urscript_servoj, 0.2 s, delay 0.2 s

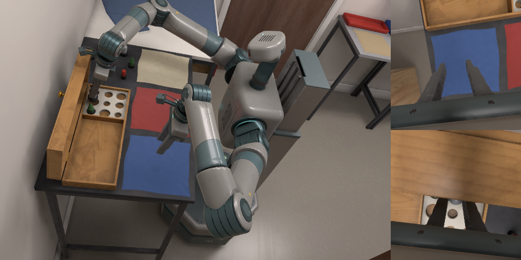R joints 108 16 -93 86 -86 88 -110, 683 -16 81, 25 0 -97, 0 -100 0, 29. L joints 134 59 -91 133 -62 97 -105, 409 277 179, 24 0 -97, 0 -100 0, 44. Torso joints 462. Base. Camera 510 915 1054, -19 -62 -76, -97 2 23
servoj([1.8888, 0.2711, -1.6297, 1.4947, -1.5049, 1.5311, -1.9180]) # right
rq_move(197) # right
servoj([2.3417, 1.0326, -1.5936, 2.3255, -1.0829, 1.6934, -1.8245]) # left
rq_move(167) # left
set_torso([0.462])
set_base([0.000, 0.000, 0.0000])

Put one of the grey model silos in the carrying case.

servoj([1.8793, 0.2731, -1.6335, 1.5006, -1.5126, 1.5239, -1.9136]) # right
rq_move(203) # right
set_base([0.000, 0.000, 0.0001])
